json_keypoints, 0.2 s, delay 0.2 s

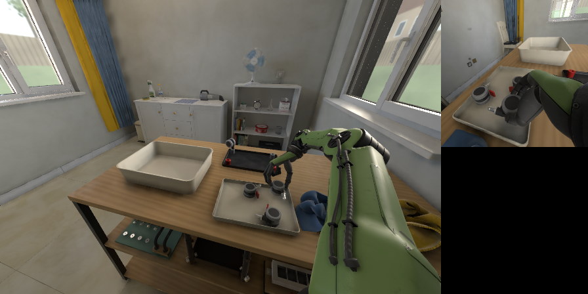R 370 -509 827, -41 43 -81, 72 70 0, 43, tips 15 18 124, 24 76 125, 6 76 125, -10 42 56. Base. Head -35 28. Camera 125 -53 1240, 73 -51 -47, -57 -82 0
{"arm": {"points": [419.5, -559.8, 923.4, 347.8, -530.5, 826.5, 392.5, -486.9, 826.8], "thumb": [15.0, 18.3, 124.1], "index": [23.7, 75.9, 125.2], "middle": [6.3, 75.8, 124.8], "ring": [-9.9, 41.6, 56.5]}, "base": [0.0, 0.0, 0.000], "head": [-0.609, 0.486]}

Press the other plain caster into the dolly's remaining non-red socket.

{"arm": {"points": [453.8, -580.1, 993.4, 405.5, -566.6, 881.9, 441.4, -535.5, 880.2], "thumb": [18.1, 52.1, 113.5], "index": [21.6, 56.9, 121.0], "middle": [5.9, 59.3, 119.8], "ring": [-9.9, 41.6, 56.4]}, "base": [-0.2, 0.0, 0.000]}
